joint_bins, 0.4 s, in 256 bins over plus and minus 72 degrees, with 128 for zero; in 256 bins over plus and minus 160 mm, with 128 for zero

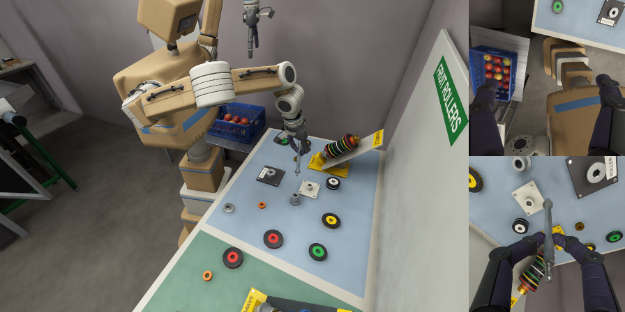R joints 113 16 -117 81 -58 19 24, 504 -144 187, 19 18 -96, -71 70 -1, 5, tips 0 -9 145, 0 13 146. L joints 166 17 -120 99 -84 69 -115, 283 201 449, 0 0 -100, 0 -100 0, 126, tips 0 75 146, 0 -74 147. Torso joints 585. Base. Camera 482 -773 704, -26 72 -65, 96 25 -11

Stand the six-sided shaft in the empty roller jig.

132 134 138 170 125 111 160 0 128 128 128 128 128 128 128 128 128 128 128 128 128 255 128 128 128 128 128 128 128 128 128 128
